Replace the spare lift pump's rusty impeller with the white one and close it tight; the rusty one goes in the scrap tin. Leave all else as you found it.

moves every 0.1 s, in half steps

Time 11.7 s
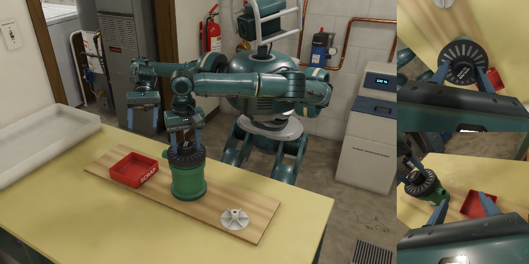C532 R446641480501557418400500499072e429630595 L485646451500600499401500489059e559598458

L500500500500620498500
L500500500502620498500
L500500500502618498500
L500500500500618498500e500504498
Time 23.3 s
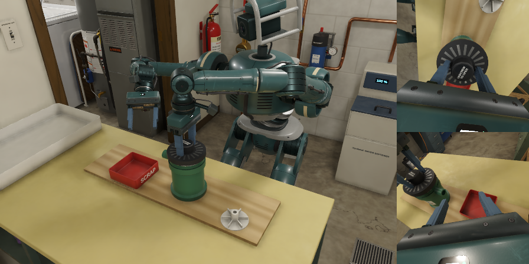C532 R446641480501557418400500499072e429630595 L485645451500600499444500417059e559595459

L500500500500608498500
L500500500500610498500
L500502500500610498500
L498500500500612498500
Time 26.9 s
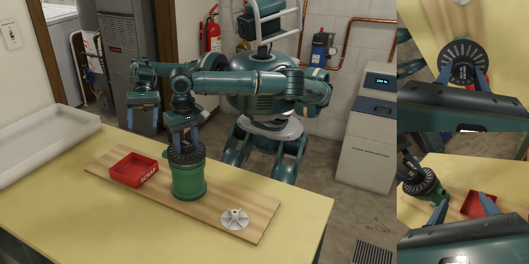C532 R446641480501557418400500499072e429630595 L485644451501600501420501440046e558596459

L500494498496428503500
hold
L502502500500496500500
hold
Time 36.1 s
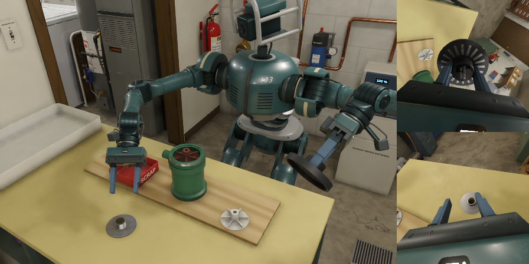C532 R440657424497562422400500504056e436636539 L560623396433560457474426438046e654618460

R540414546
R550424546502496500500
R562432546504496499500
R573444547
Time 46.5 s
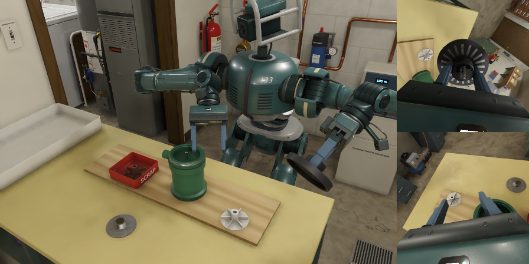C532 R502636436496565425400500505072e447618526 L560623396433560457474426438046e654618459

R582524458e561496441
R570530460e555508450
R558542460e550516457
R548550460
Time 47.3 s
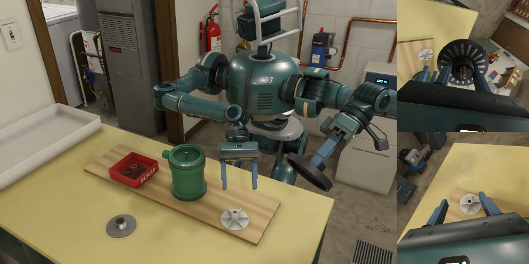C532 R520659419496565424400500505072e465626509 L560623396433560457474426438046e654618459

R496560478
R494540487
R497524492
R497514496
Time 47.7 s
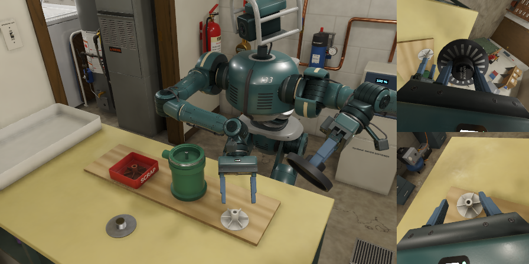C532 R519667416496565424400500504072e467632508 L560623396433560457474426438046e654618459

R500504498
hold
hold
R500500500
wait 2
R491516495500500500472
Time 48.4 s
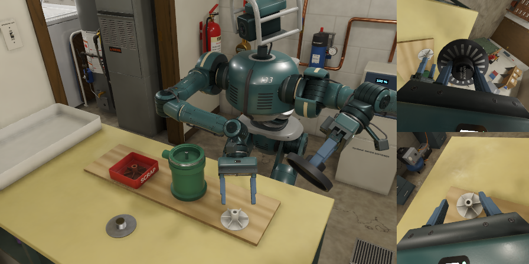C532 R519668416497565424400500504072e467632508 L560623396433560457474426438046e654618459

R484532490
R486536490
R493530493502500498500
R497526494
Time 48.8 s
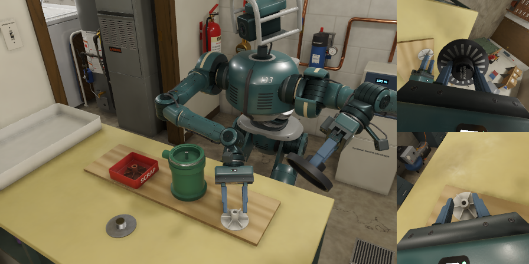C532 R517675414497566425400501504044e466636509 L560623396433560457474426438046e654618459

R497522496
R500512498
hold
hold
R500502500500500500460
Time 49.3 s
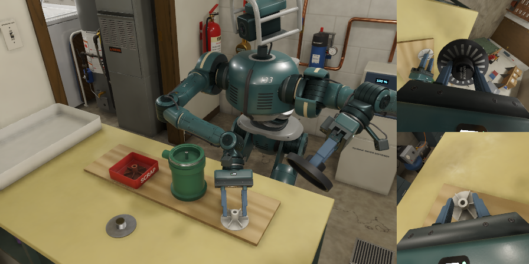C532 R517677414497566425400501504044e467638508 L560623396433560457474426438046e654618459

R500500500500500500460
R500500500500500500460
R500500502500500500465
hold
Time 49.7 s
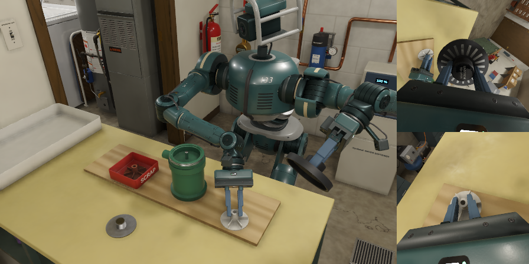C532 R517677414497566425400500504020e467638509 L560623396433560457474426438046e654618459

R500500500
hold
hold
R500478500
R500452502e498464498
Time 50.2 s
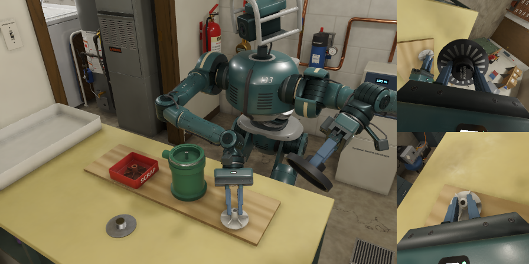C532 R517674414497566425400501504020e466637508 L560623396433560457474426438046e654618459

R499422504e496450499
R495404507
R492398511500498502500
R488400516
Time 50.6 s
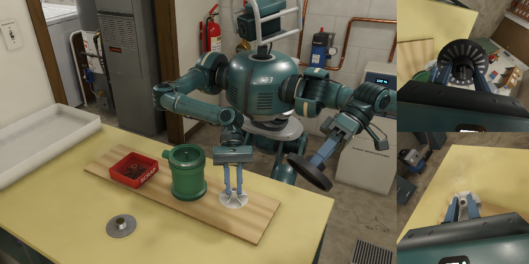C532 R516655416497566425400500503020e465626509 L560623396433560457474426438046e654618459

R480408526500498500500
R467420534
R451432547498498500500
R442442556
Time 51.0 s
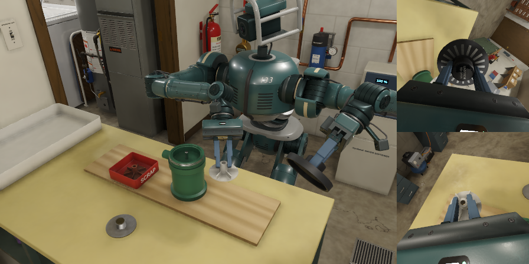C532 R508638425498565424400500502020e458618515 L560623396433560457474426438046e654618459

R435448563500498500500
R432452566
R430466566502498500500e440488569
R430482564e443496572
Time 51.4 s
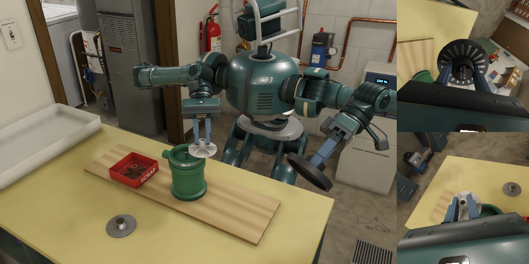C532 R494629439499566424400500501020e445615529 L560623396433560457474426438046e654618459

R435508559500498500500
R444528552
R461536535
R481530517
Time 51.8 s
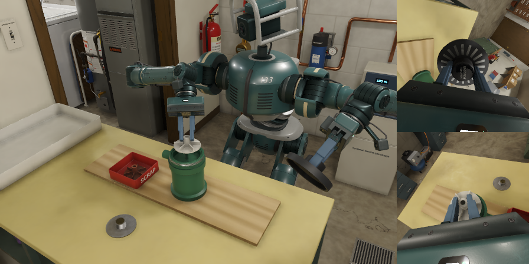C532 R484634449500565424400500500020e435619542 L560623396433560457474426438046e654618459

R493522507
R498514502
hold
hold
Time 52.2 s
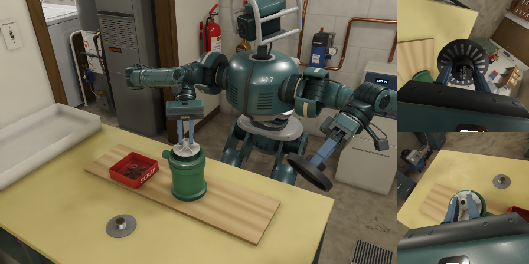C532 R483637449500565424400500500020e435621543 L560623396433560457474426438046e654618459

hold
hold
R498508498500498500500
R498518498
R498524500500498500500
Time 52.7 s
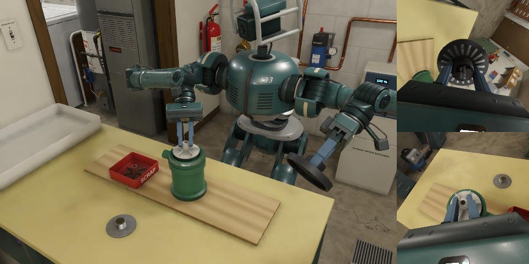C532 R483639449500566425400500499020e434622544 L560623396433560457474426438046e654618459

R500524500
R500526500
R500530500
R500524502
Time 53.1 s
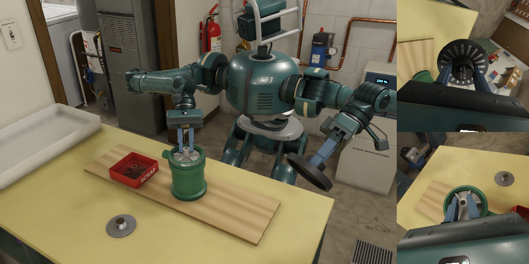C532 R483645449501566425400500499020e434625544 L560623396433560457474426438046e654618459

R500516500
hold
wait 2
R500502500
R500500500500500500524
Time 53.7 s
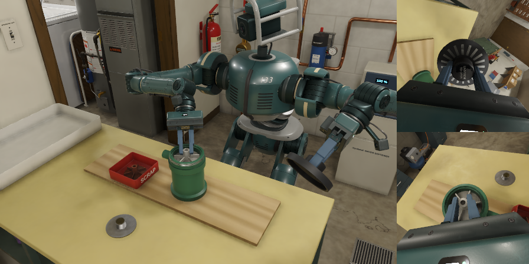C532 R483646449501565424400500499020e434626544 L560623396433560457474426438046e654618459

hold
hold
hold
hold
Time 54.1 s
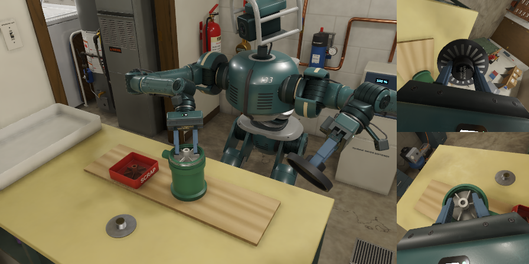C532 R483646449501565424400500499044e434626544 L560623396433560457474426438046e654618459

hold
R500496500
R500478500
R496460499500500500528
R480454489e502472502
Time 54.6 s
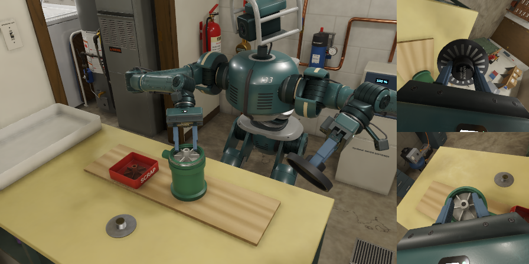C532 R483642449501565424400500499046e434624544 L560623396433560457474426438046e654618459

R462462476500502500500
R437478460498504500500
R421494448
R408508446496502501500
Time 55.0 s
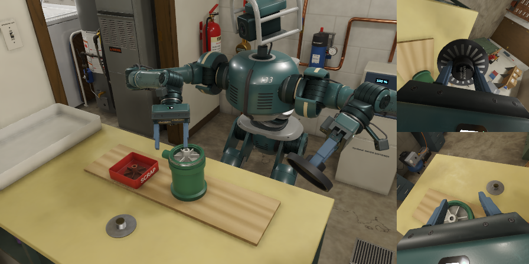C532 R471636441500565424400500500072e434623544 L560623396433560457474426438046e654618459

R408516448496504501500
R409526452496504501500
R415536453496504501500
R424550456
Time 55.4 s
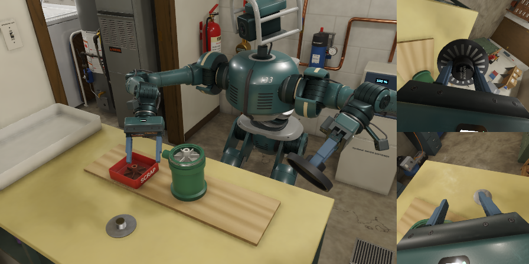C532 R451642431498563423400500502072e434627543 L560623396433560457474426438046e654618459

R436562456498502500500
R450576458498502500500
R459586458498502500500
R465584461498502500500
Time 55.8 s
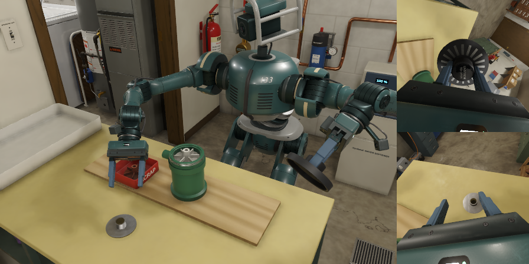C532 R439657422498562422400500503072e436635539 L560623396433560457474426438046e654618459

R470576464498502500500
R478556475
R485538484
R492520489
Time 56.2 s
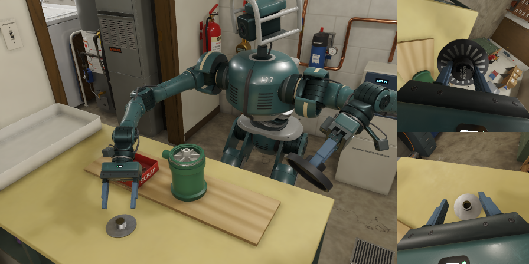C532 R434670417497562422400500504072e440641534 L560623396433560457474426438046e654618459

R495512495
hold
R500500500
hold
hold
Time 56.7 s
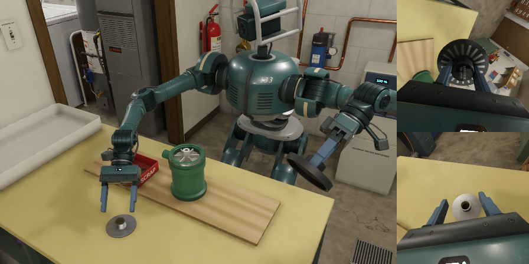C532 R434671416497562421400500504072e440642533 L560623396433560457474426438046e654618459

hold
R499520496498502500482
R501540494
R501546494
R501536496
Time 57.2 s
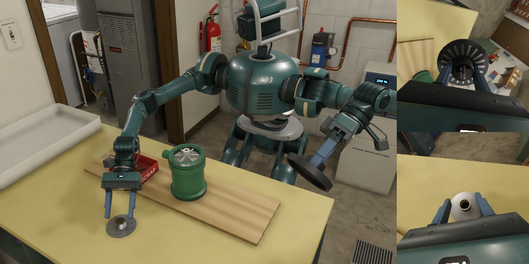C532 R434678415496561421400500505054e441645533 L560623396433560457474426438046e654618459

R499528496
R500524498
R500514498
hold
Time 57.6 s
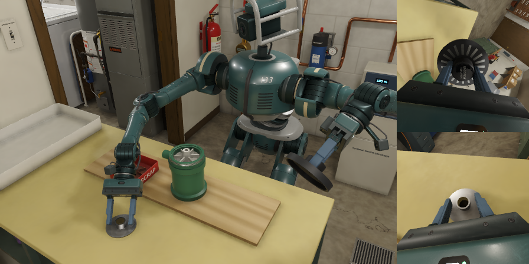C532 R433682414496561421400500505054e442647532 L560623396433560457474426438046e654618459

hold
R500500500500500500460
R500500500500500500460
R500500500500500500460
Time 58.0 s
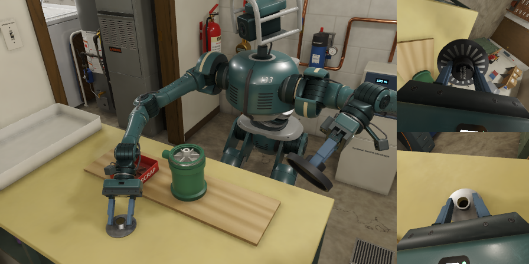C532 R433683414496561421400500505040e443647532 L560623396433560457474426438046e654618459

R500500500500500500460
hold
hold
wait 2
R502476502e494482503
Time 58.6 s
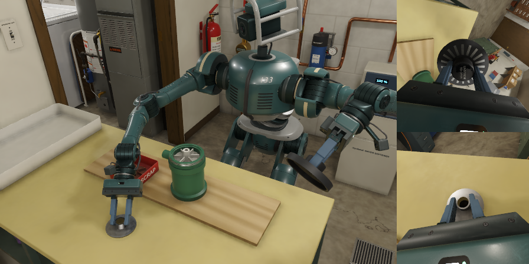C532 R433683414496561421400500505030e443647532 L560623396433560457474426438046e654618459

R505450507
R513420518
R522406533500498500500
R529398540
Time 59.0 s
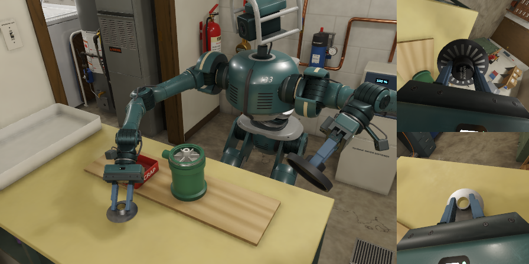C532 R436668418496561421400500505030e439640536 L560623396433560457474426438046e654618460

R531398541
R535404541500498500500
R542408544
R552420544500498500500
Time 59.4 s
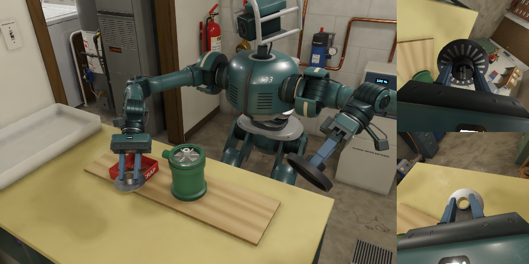C532 R444648427497561421400500504030e434631542 L560623396433560457474426438046e654618460

R564430546502496498500e493462517
R577444548e493464519
R585456551500498500500
R592464552500496500500
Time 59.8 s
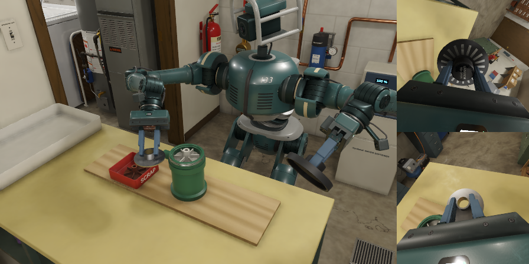C532 R460636437498561421400500502030e433624546 L560623396433560457474426438046e654618459

R594472551
R591492550
R584508545500496500500
R560520531
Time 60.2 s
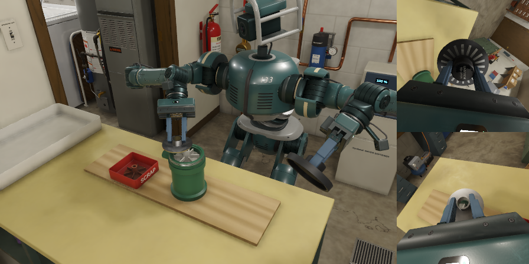C532 R479633447500561421400500500030e434621545 L560623396433560457474426438046e654618460

R531524517
R511520506
R502514502
hold
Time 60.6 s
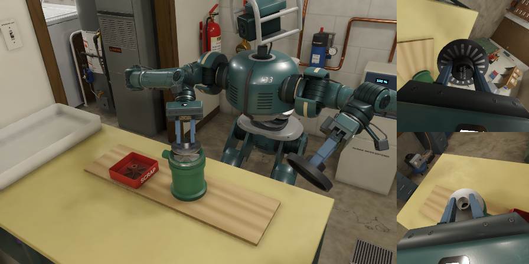C532 R483637449500562421400500499030e434623545 L560623396433560457474426438046e654618459

R500502500
hold
hold
R500506500
R500514502
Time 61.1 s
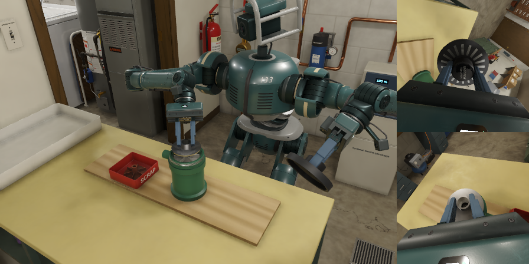C532 R483639449500562421400500499030e434623545 L560623396433560457474426438046e654618459

R500518502
R500516502
R500516500
R500518500
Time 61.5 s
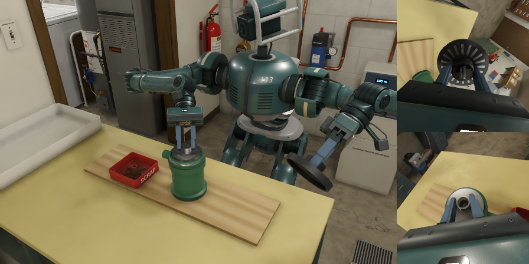C532 R483643449500562421400500499030e433626545 L560623396433560457474426438046e654618459

R500516500
R500510500
hold
hold
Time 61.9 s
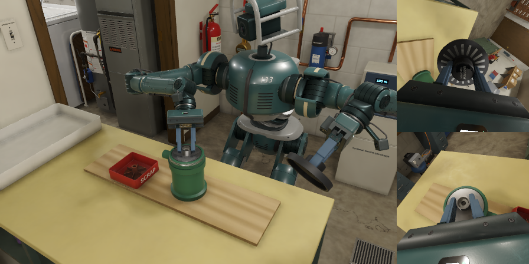C532 R483644449500561421400500499030e433627545 L560623396433560457474426438046e654618459

R500502502 L482502513503502493500
R500502500502500498524e500490502 L460506529506502487500
Re502490500 L436508545509504480500
R500496500 L422510553512506476500e440442469
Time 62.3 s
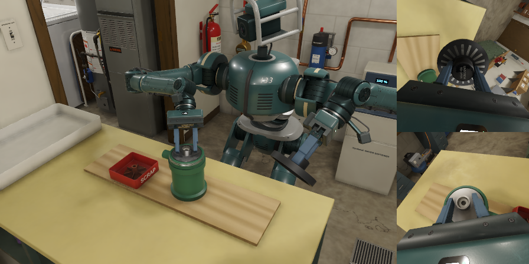C532 R483644449501562421400501499047e433626546 L550625403439569462465433435046e649614456

R500474502 L413510561514506473500e426432468
R495454505500500500540 L415512561514506473500e418436471
R475456518500500500540 L415512563514506475500
R452472538498500500540 L413510563514506473500
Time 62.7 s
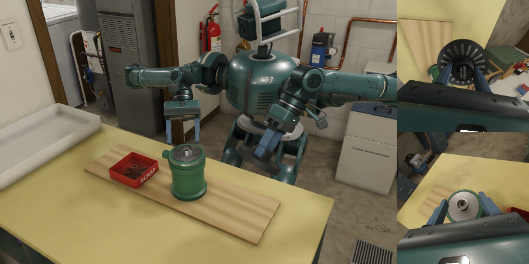C532 R480637452501562421400501500077e432622548 L532627416452583472450448431046e632600450

R430490556496500501538 L413510561514506473500
R416502569 L413510561514506473500
R410506572498500500500 L415510561514506475500
R411506574496500501500 L417508562514506475500
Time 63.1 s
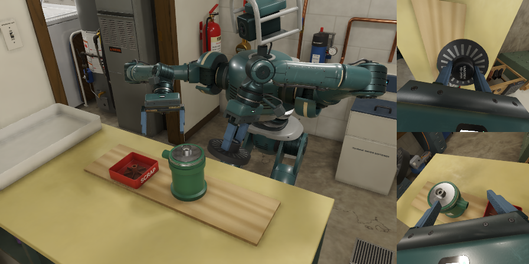C532 R463637467501560420400500499110e427626569 L514629430469594483438467429046e607591448

R410506572496500501500 L415508563514506473500e373472519
R416508569 L413508563512506474500
R435504551498500500500 L415506561512504474500
R457502535 L416508558514504473500
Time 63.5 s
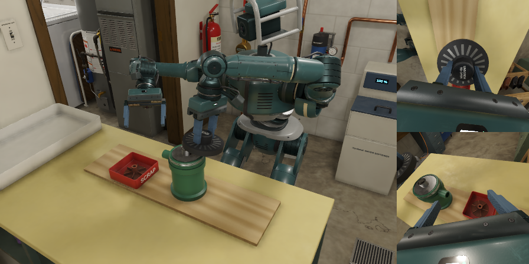C532 R447638480501558418400500499110e428629592 L496631443489599494431488429046e580587454

R475502520 L426512553513506478500
R486502511 L440518544509504482500
L463528524505502491500
L484538511501502496500
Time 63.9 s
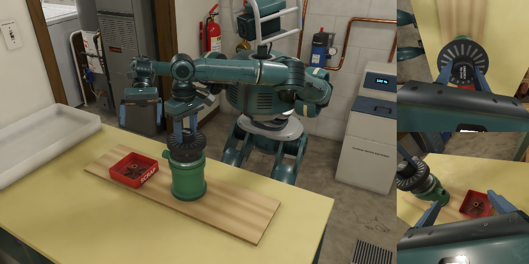C532 R445638482501558418400500499110e429629596 L485636451500600500428500431046e559592462

L496540501
L500534500
L500528500
L500522500
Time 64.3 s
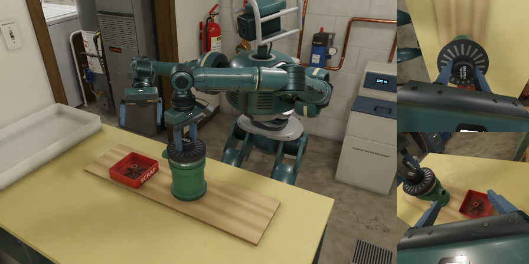C532 R445638482501558418400500499110e429629596 L485643451500600500428500431046e559594460

L500516500
L502510498
L500506502500500500500
hold
hold
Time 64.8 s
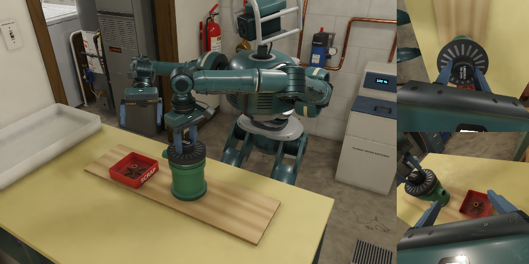C532 R445638482501558418400500499110e429629596 L485644451500600500428500431046e559595460

hold
hold
hold
R498500500
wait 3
L500506502500516500500
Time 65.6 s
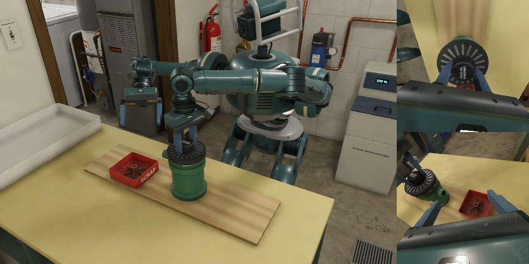C532 R445638482501558418400500499110e429629596 L485644451500600500427500431046e559595460

L500506502500534500500
L500506502500556500500
L500506502500574500500
L500506502500592498500
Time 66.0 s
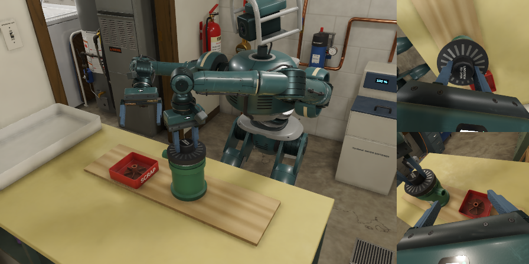C532 R445638482501558418400500499110e429629596 L484644451500600500405500470046e559596459

L500506502500604498500
L500506502500610498500
L500504502500614498500
L500504502500614498500
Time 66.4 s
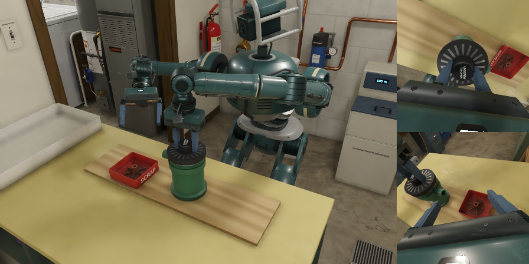C532 R445638482501558418400500499110e429629596 L484644451499600501412499547046e559599457

L500504502499614496500
L500504502497612496500
L500504502497614496500
L500502500497614496500
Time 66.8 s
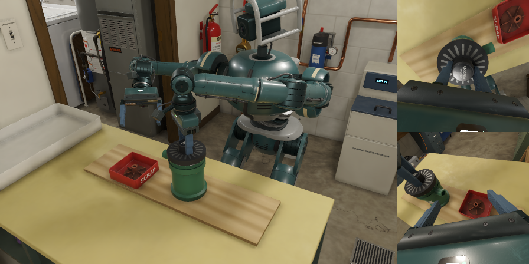C532 R445638482501558418400500499110e429629596 L484645451499600501474498597046e559602456

L500502500497614496500
L500502500495612497500
L500502500495612497500
L500502500496610499500
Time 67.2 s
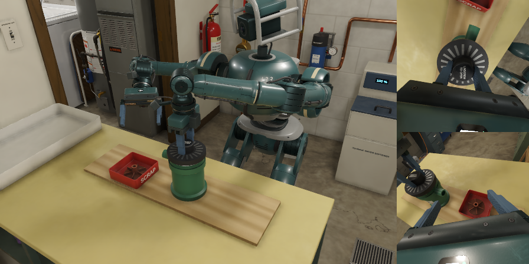C532 R445638482501558418400500499110e429629596 L485645451500600502553498585046e558604455

L500502500496612499500e498500500
L500502500496610499500
L500502500496610501500
L500502500496612501500
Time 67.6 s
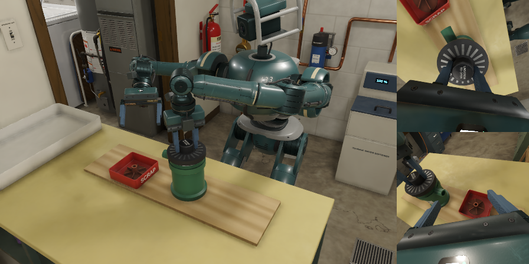C532 R445638482501558418400500499110e429629596 L485645451500600501598499519046e558605455

L498502500498612500500
L498502500498610500500
L498502500498612500500
L498502500498612500500
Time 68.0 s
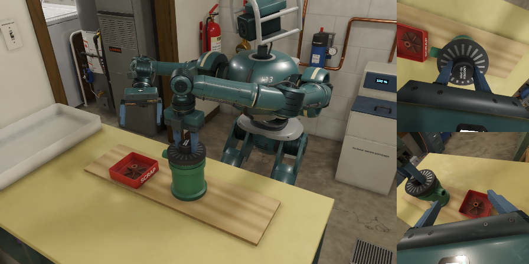C532 R445638482501558418400500499110e429629596 L485645451500600501581500442046e557607455

L498502500498606500500
L498502500498566500500
L498502500498524500500
hold
